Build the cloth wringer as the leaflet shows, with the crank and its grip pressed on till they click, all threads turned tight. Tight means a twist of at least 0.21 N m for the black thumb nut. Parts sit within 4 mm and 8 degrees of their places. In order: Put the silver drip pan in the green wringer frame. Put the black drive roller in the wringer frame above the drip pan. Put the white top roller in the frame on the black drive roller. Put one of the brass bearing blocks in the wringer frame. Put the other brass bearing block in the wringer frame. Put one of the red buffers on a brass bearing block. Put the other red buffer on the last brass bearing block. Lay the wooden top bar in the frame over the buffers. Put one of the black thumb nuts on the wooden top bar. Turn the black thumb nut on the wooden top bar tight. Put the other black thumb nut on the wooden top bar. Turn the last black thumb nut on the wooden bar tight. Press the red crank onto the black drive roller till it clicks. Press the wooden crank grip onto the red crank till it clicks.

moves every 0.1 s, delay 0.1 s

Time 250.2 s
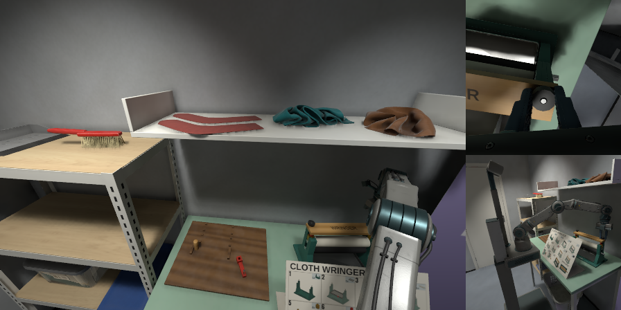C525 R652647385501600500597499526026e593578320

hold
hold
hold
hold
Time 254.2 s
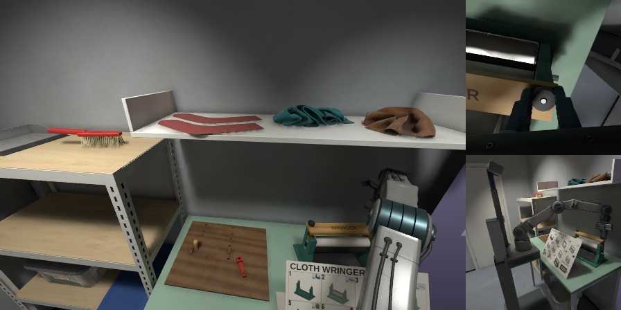C525 R652647385501600500597499526026e593578320

hold
hold
hold
hold
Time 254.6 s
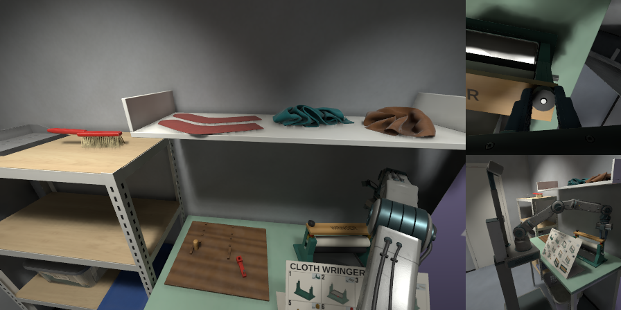C525 R652647385501600500597499526026e593578320

hold
hold
hold
hold
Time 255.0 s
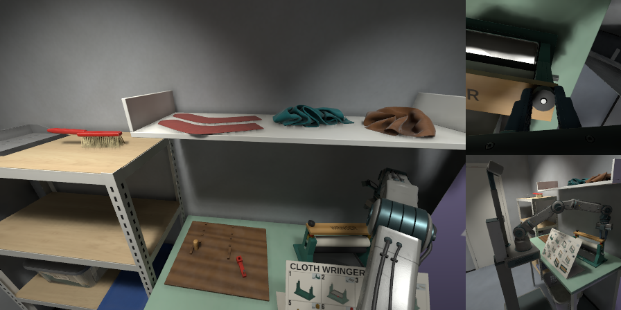C525 R652647385501600500597499526026e593578320

hold
hold
hold
hold
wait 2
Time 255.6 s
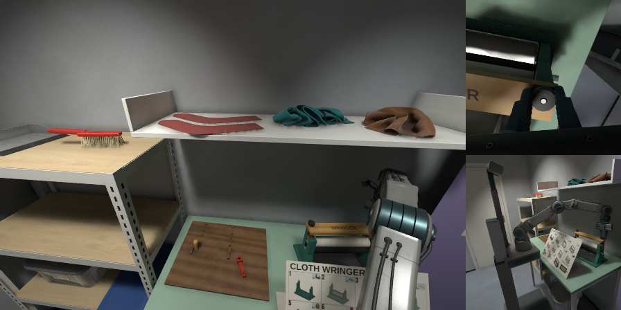C525 R652647385501600500597499526026e593578320

hold
hold
hold
hold
